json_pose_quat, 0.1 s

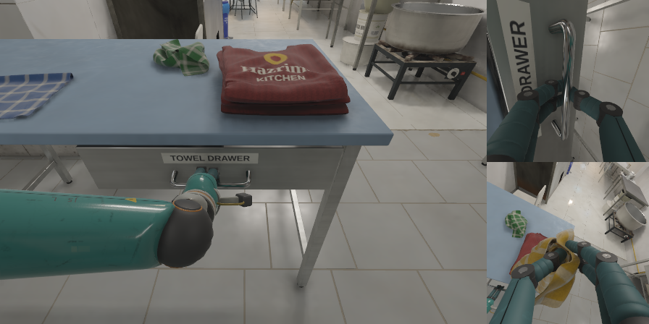R 621 -127 1379, 82 -4 -58, 26 -87 42, 0, tips 0 -9 146, 12 4 148, -12 6 147. L 547 68 692, 84 -1 -54, -54 0 -84, 0, tips 0 4 144, 12 -3 146, -12 -4 145. Base. Head 0 40. Camera 195 0 1055, 76 0 -65, 0 -100 0
{"right": {"position": [0.621, -0.127, 1.379], "rotation": [0.134, 0.860, 0.218, 0.441], "gripper": 0.000, "thumb": [0.000, -0.009, 0.146], "index": [0.012, 0.004, 0.148], "middle": [-0.012, 0.006, 0.147]}, "left": {"position": [0.547, 0.068, 0.692], "rotation": [0.338, -0.618, 0.623, -0.341], "gripper": 0.000, "thumb": [0.000, 0.004, 0.144], "index": [0.012, -0.003, 0.146], "middle": [-0.012, -0.004, 0.145]}, "base": [0.000, 0.000, 0.000], "head": [-0.002, 0.700]}

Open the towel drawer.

{"right": {"position": [0.619, -0.126, 1.381], "rotation": [0.134, 0.860, 0.218, 0.442], "thumb": [0.000, 0.018, 0.130], "index": [0.012, -0.018, 0.135], "middle": [-0.012, -0.015, 0.136]}, "left": {"position": [0.523, 0.068, 0.694], "rotation": [0.337, -0.617, 0.623, -0.342], "thumb": [0.000, -0.015, 0.132], "index": [0.012, 0.015, 0.136], "middle": [-0.012, 0.010, 0.137]}}
